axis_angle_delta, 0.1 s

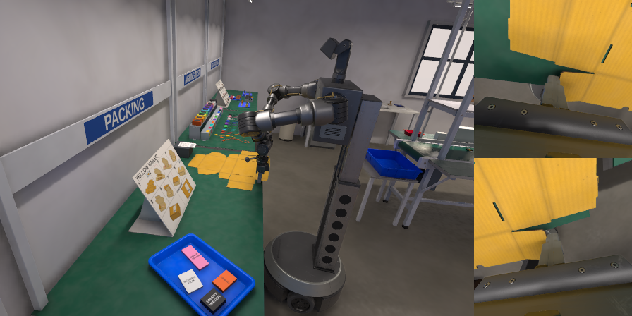R 389 -262 28, 0 -1 -100, 5 -100 1, 0. L 370 121 29, 0 0 -100, 5 -100 0, 0. Base. Camera 254 1450 774, 17 -89 -42, -97 -23 8

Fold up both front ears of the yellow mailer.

right position: -0.1 1.1 1.5; rotation: 1.00 -0.01 0.00 0.5
left position: 0.1 -1.1 1.5; rotation: -0.97 -0.07 0.24 0.3
base: 0.0 0.0 0.0
